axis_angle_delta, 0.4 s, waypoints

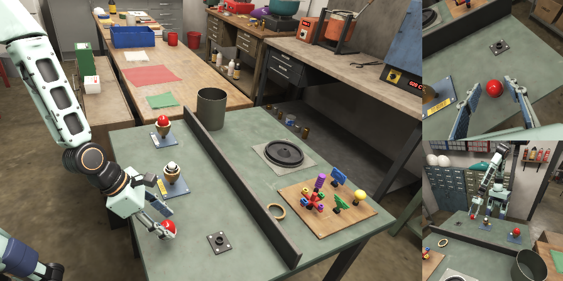R 547 -21 41, 57 -2 -82, -4 -100 0, 64. Base. Camera 528 -473 635, 21 79 -58, 98 -20 8

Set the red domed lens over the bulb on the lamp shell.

position: 0.0 0.0 -1.1; rotation: -0.65 -0.67 -0.37 0.1
base: 0.0 0.0 0.0
